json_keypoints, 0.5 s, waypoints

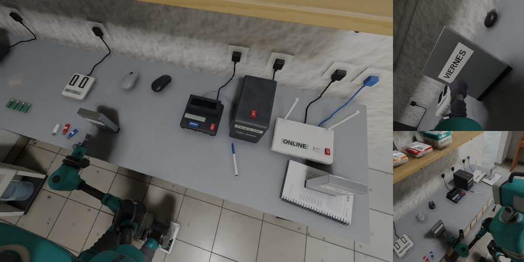R 403 203 91, 100 -1 0, -1 -71 -71, 40. Camera 300 -317 725, 34 17 -93, 29 -95 -7
{"arm": {"points": [283.2, 203.8, 91.0, 403.5, 223.8, 111.9, 403.0, 181.4, 69.4]}}

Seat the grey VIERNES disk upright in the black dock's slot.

{"arm": {"points": [333.6, 199.6, 85.5, 453.5, 207.4, 92.3, 453.6, 193.3, 78.2]}}
